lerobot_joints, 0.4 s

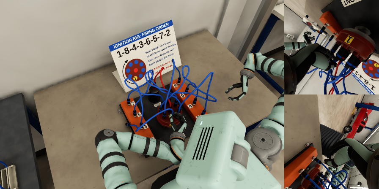R joints 85 91 -113 77 -64 123 -76, 361 -423 159, 21 81 -54, -98 14 -16, 23, tips 13 22 105, 20 57 105, 5 57 105. L joints 81 17 -99 123 15 -107 38, 385 -106 167, 100 0 -1, 0 98 22, 4, tips 10 -31 104, 19 -49 106, 5 -46 104. Torso joints 260. Base. Camera 3 212 1052, 52 -22 -83, -43 -90 -3
{"right_j1.pos": 85.3, "right_j2.pos": 91.4, "right_j3.pos": -113.0, "right_j4.pos": 76.6, "right_j5.pos": -64.1, "right_j6.pos": 122.9, "right_j7.pos": -76.2, "right_grip.pos": 28, "right_thumb_x.pos": 13.2, "right_thumb_y.pos": 21.6, "right_thumb_z.pos": 104.9, "right_index_x.pos": 19.9, "right_index_y.pos": 56.9, "right_index_z.pos": 105.2, "right_middle_x.pos": 5.2, "right_middle_y.pos": 56.6, "right_middle_z.pos": 105.4, "left_j1.pos": 81.0, "left_j2.pos": 17.2, "left_j3.pos": -98.7, "left_j4.pos": 122.6, "left_j5.pos": 14.9, "left_j6.pos": -107.5, "left_j7.pos": 37.7, "left_grip.pos": 5, "left_thumb_x.pos": 10.1, "left_thumb_y.pos": -30.9, "left_thumb_z.pos": 103.9, "left_index_x.pos": 18.7, "left_index_y.pos": -48.5, "left_index_z.pos": 105.6, "left_middle_x.pos": 4.8, "left_middle_y.pos": -45.9, "left_middle_z.pos": 103.9, "t1.pos": 259.8, "forward.pos": 0.0, "left.pos": 0.0, "turn_left.pos": 0.0}

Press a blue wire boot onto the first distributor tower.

{"right_j1.pos": 85.4, "right_j2.pos": 91.6, "right_j3.pos": -113.0, "right_j4.pos": 76.7, "right_j5.pos": -64.2, "right_j6.pos": 123.0, "right_j7.pos": -76.2, "right_grip.pos": 28, "right_thumb_x.pos": 13.3, "right_thumb_y.pos": 21.0, "right_thumb_z.pos": 104.6, "right_index_x.pos": 20.3, "right_index_y.pos": 57.2, "right_index_z.pos": 105.7, "right_middle_x.pos": 5.2, "right_middle_y.pos": 56.5, "right_middle_z.pos": 105.4, "left_j1.pos": 81.0, "left_j2.pos": 17.3, "left_j3.pos": -98.3, "left_j4.pos": 123.1, "left_j5.pos": 15.9, "left_j6.pos": -107.6, "left_j7.pos": 37.2, "left_grip.pos": 12, "left_thumb_x.pos": 12.7, "left_thumb_y.pos": -25.8, "left_thumb_z.pos": 103.4, "left_index_x.pos": 19.9, "left_index_y.pos": -54.1, "left_index_z.pos": 104.6, "left_middle_x.pos": 5.3, "left_middle_y.pos": -54.4, "left_middle_z.pos": 104.4, "t1.pos": 259.4, "forward.pos": 0.0, "left.pos": -0.1, "turn_left.pos": 0.0}
